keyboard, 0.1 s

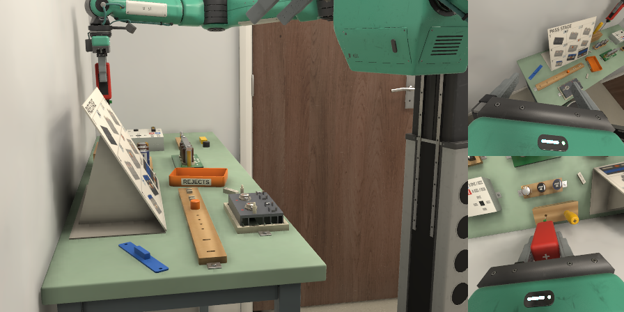R -393 113 1681, 1 100 0, 18 0 -98, 42. L 59 -35 891, -68 65 34, 45 0 90, 110. Base. Camera 388, 0 21 98, 100 1 0

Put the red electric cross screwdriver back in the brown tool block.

R> x10
